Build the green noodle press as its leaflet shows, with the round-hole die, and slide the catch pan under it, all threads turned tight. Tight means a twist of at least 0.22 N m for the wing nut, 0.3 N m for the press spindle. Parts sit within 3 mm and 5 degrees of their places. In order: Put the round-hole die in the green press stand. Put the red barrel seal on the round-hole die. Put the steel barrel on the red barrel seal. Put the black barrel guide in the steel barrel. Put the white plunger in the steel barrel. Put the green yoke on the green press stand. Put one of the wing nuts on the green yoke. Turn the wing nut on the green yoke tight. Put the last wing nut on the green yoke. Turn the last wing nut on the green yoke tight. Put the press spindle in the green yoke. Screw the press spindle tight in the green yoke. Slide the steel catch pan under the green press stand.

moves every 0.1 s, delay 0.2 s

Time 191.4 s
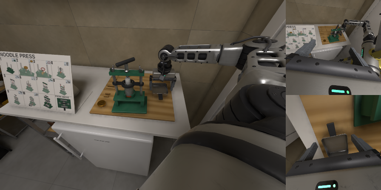C543 R526596369501599512400500504110e588529326 L408475255544549575586500449110e386512181 E458543

R499501479512500499500
R499508485508500500500
R500512492504500500500
R500508497
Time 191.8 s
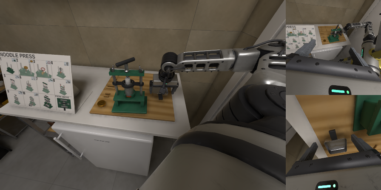C543 R526595360501595532400500504110e593529322 L408475255544549575586500449110e386512181 E458543

hold
hold
R500500500500500500460
R500500500500500500460
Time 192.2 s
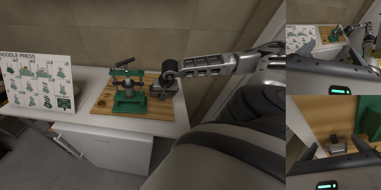C543 R526598359501594534400500504110e593529322 L408475255544549575586500449110e386512181 E458543

R500500500500499500460
R500500500500500500468
R500500500500500500500
hold
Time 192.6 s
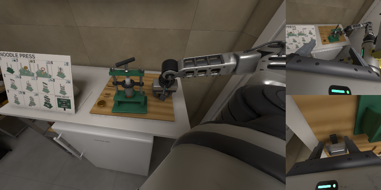C543 R526598359501594534400500504045e593529322 L408475255544549575586500449110e386512181 E458543

R500501500
R500508503
R500517507
R500521509500501500500
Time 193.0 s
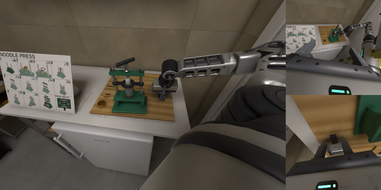C543 R526599359501594534400500503045e592530322 L408475255544549575586500449110e386512181 E458543

R500519508
R500511504
R500504501
R500500500
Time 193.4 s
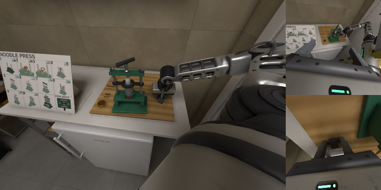C543 R526607362502594534400500504045e590530325 L408475255544549575586500449110e386512181 E458543

hold
R500500500500500500460
R500500500500500500460
R500500500500500500473
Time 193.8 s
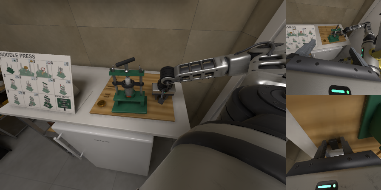C543 R526607362501594534400500504027e590530325 L408475255544549575586500449110e386512181 E458543

hold
R500499500
R498491494
R495481487
R489481474501502500500
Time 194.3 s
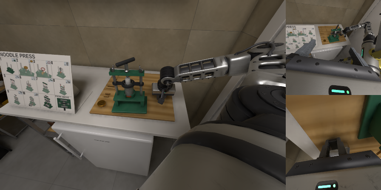C543 R526606361502594534400500504023e590530324 L408475255544549575586500449110e386512181 E458543

R484488460501506500500
R480494454500512500500
R479498455500518500500e467500527
R480500458500523500500e456498530
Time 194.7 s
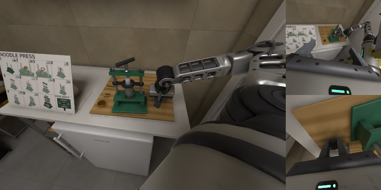C543 R519600346505594534401500514023e587530328 L408475255544549575586500449110e386512181 E458543

R482500463500525500500
R484500465500526500500
R483500464500526500500
R479500461500522500500
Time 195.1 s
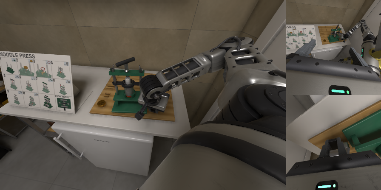C543 R512600330516594530412500548023e568530339 L408475255544549575586500449110e386512181 E458543

R475500458500516500500
R472500458501503500500
R472500461501489500500
R474500467500479500500e447503498
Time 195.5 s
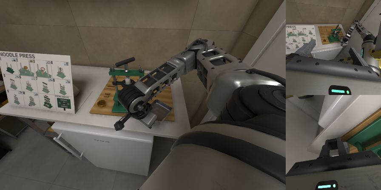C543 R501600312523594526424500565023e543535344 L408475255544549575586500449110e386512181 E458543

R476500474499475501500e456495495
R476500480500475500500e459488494
R476500484500475500500e465490492
R475500495500476500500e480491495
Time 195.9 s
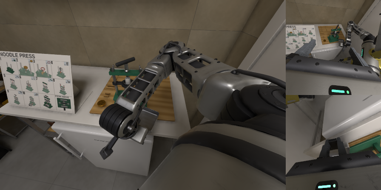C543 R491600300512594532407500536023e522534342 L408475255544549575586500449110e386512181 E458543

R476502507500479500500
R482503515500486500500
R490504519500492500500
R496503514501496500500
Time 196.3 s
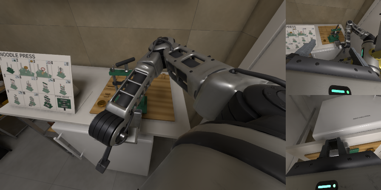C543 R481601301502594534400500507023e518531341 L408475255544549575586500449110e386512181 E458543

R499501506
hold
hold
R500501512
R500503523500501501500
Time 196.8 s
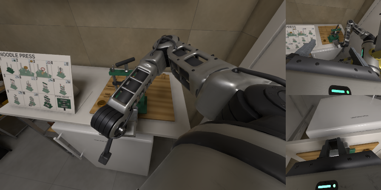C543 R480602305501594535400500503023e520530342 L408475255544549575586500449110e386512181 E458543

R501502529
R502500528
R501499529
R501499529
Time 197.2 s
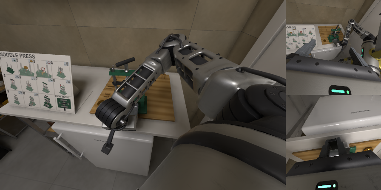C543 R480603314501594534400499504023e530529344 L408475255544549575586500449110e386512181 E458543

R501500529
R502500527
R501501520
R501502513
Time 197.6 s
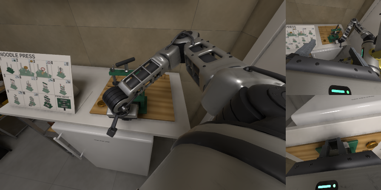C543 R481603327501594534400499504023e539527344 L408475255544549575586500449110e386512181 E458543

R500502506
hold
hold
R500501500500500500537
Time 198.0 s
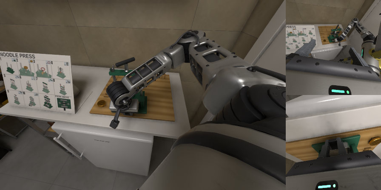C543 R481604332501594535400499504023e540527344 L408475255544549575586500449110e386512181 E458543

hold
hold
hold
R500497500
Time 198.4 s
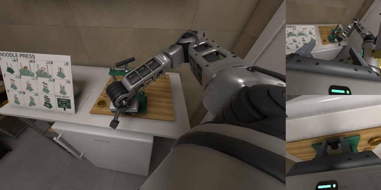C543 R481604332501594535400500504060e540527344 L408475255544549575586500449110e386512181 E458543

R498483498
R494467497
R487456493e493476499
R480452490e482473497
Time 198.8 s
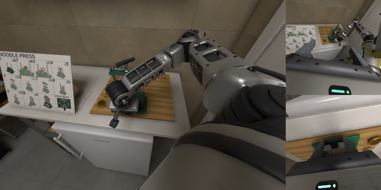C543 R480599331501594535400499504060e540524344 L408475255544549575586500449110e386512181 E458543

R476450488
R476451487
R477455488
R478461489
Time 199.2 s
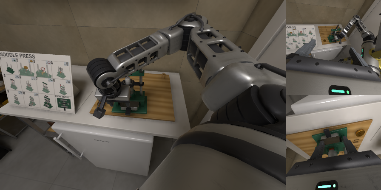C543 R472578327501594535400499504060e532513342 L408475255544549575586500449110e386512181 E458543

R482473490
R486483492
R492492496
hold
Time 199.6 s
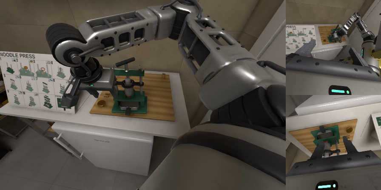C543 R464564322501594535400500504060e524507340 L408475255544549575586500449110e386512181 E458543

hold
hold
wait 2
R500501501
hold
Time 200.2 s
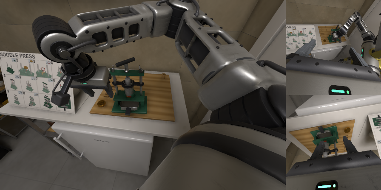C543 R462562321501594535400499504060e523507339 L408475255544549575586500449110e386512181 E458543

hold
hold
hold
hold
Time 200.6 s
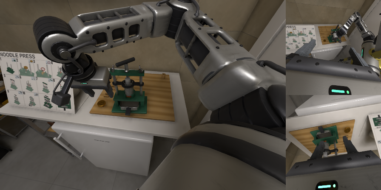C543 R462563322501594535400499504060e523507339 L408475255544549575586500449110e386512181 E458543

hold
hold
hold
hold
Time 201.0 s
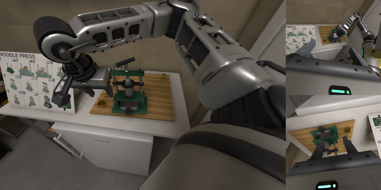C543 R462563322501594535400499504060e523507339 L408475255544549575586500449110e386512181 E458543

hold
hold
hold
hold
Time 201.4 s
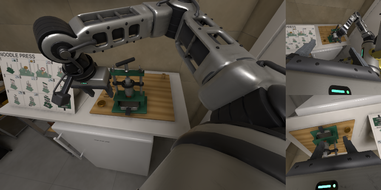C543 R462563322501594535400499504060e523507339 L408475255544549575586500449110e386512181 E458543

done
